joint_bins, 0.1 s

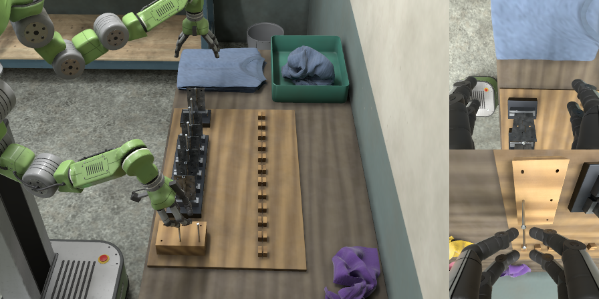R joints 11 -17 72 67 46 -120 -59, 568 -273 162, 42 0 -91, -1 100 0, 14, tips 18 -15 146, 18 15 146, -18 15 147, -18 -15 147. L joints 29 26 71 12 123 139 -83, 549 478 218, 0 7 -100, 100 0 0, 126, tips 19 74 146, 18 -74 147, -18 -74 146, -18 74 147. Torso joints 744. Base. Camera 751 -1300 1369, -4 73 -68, 100 5 -2

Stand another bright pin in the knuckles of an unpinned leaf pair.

128 127 119 130 122 140 121 29 128 128 128 128 128 128 128 128 128 128 128 128 128 128 128 128 128 128 128 255 128 128 128 128 128 128 128 128 128 128 128 128 128 128 128 128
